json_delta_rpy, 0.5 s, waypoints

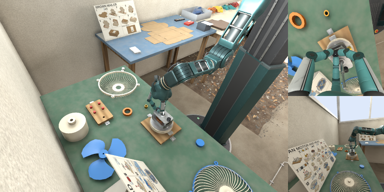R 520 127 892, 0 1 -100, -83 56 0, 14, tips 0 -17 152, 12 7 152, -12 7 152. Base. Camera 749 612 1479, -21 -69 -69, -97 25 5

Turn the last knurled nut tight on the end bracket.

{"arm": {"position": {"x": 0.2, "y": -0.4, "z": -0.9}, "rotation": {"roll": -0.3, "pitch": 0.3, "yaw": -32.0}, "grip": 0.06, "thumb": {"thumb_x": 0.0, "thumb_y": 22.4, "thumb_z": -12.9}, "index": {"index_x": -27.8, "index_y": -16.2, "index_z": -20.9}, "middle": {"middle_x": 28.6, "middle_y": -16.1, "middle_z": -21.6}}, "base": {"forward": 0.3, "left": 0.0, "turn_left": 0.0}}
